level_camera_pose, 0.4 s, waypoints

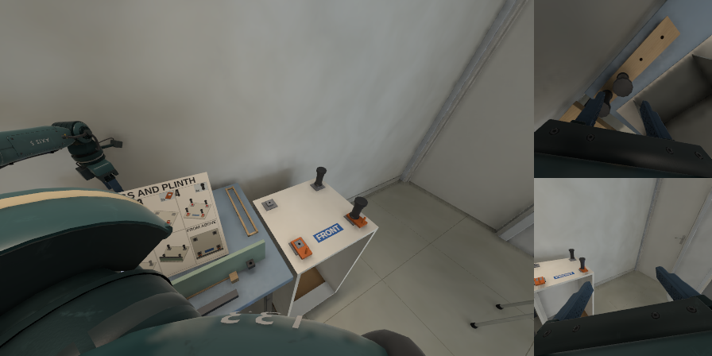R 474 266 -136, 33 12 94, 89 -38 -26, 110. L -525 418 454, 1 100 2, 85 0 -52, 62. Base. Head 33 39. Camera 1333, 0 63 78, 100 0 0
R619567216533512594589462474110 L369605363501600502585500448062 B500500500 E500500

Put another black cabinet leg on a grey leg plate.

L369627365
